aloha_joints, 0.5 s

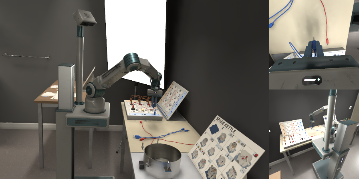R joints 45 50 76 113 123 -69 145, 509 45 174, -1 -7 -100, -100 0 1, 11. Torso joints 559. Base. Camera 170 -1601 683, 11 97 -23, 99 -9 7
[0.790, 0.876, 1.319, 1.968, 2.143, -1.198, 2.529, 0.10, 0.559, 0.000, 0.000, 0.000]

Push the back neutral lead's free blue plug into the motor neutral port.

[0.863, 0.973, 1.501, 2.191, 2.243, -0.840, 2.670, 0.00, 0.559, 0.000, 0.000, 0.000]
